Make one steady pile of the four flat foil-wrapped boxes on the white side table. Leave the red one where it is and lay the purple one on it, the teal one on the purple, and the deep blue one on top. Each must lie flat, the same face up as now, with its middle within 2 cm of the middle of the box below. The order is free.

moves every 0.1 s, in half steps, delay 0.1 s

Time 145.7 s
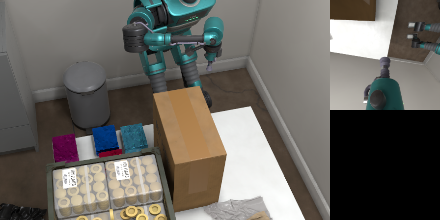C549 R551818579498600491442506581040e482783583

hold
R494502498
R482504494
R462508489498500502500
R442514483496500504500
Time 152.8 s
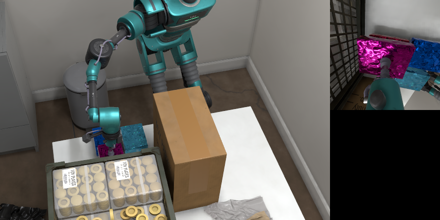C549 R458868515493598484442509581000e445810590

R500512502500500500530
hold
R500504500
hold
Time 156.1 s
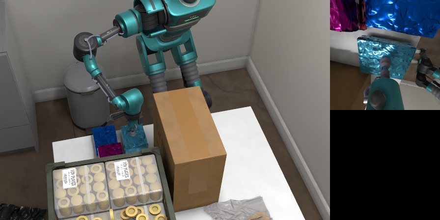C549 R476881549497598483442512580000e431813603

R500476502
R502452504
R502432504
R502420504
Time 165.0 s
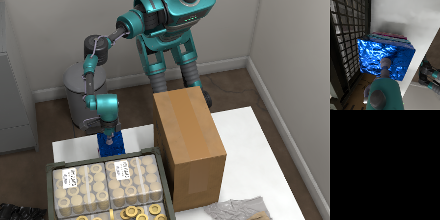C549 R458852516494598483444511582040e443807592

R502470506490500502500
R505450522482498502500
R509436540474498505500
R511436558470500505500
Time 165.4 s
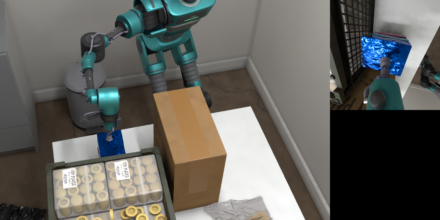C549 R458846518493597475443516581040e438805596

R516448566472500505500
R513466554480498504500
R509482536486498502500
R504494518
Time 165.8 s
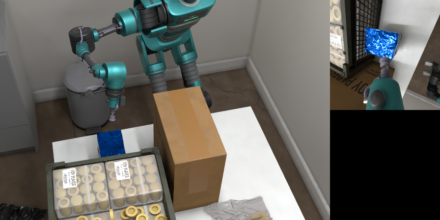C549 R461834531490589456442531575040e427808608

hold
hold
hold
hold
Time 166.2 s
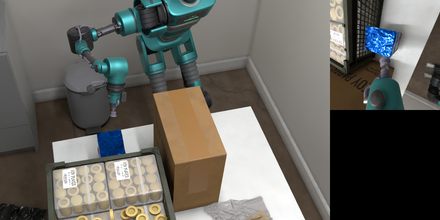C549 R461833533490588453441533574040e426809610

hold
hold
hold
hold
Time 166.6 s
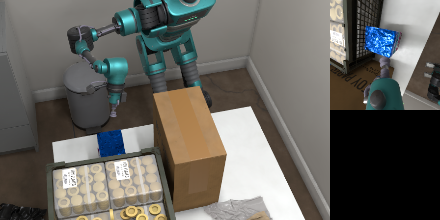C549 R461833533490588454441532574040e426809610

hold
hold
hold
hold
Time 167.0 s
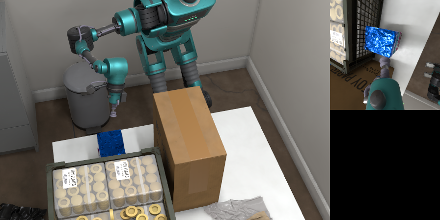C549 R461833533490588454441532574040e426809610

done
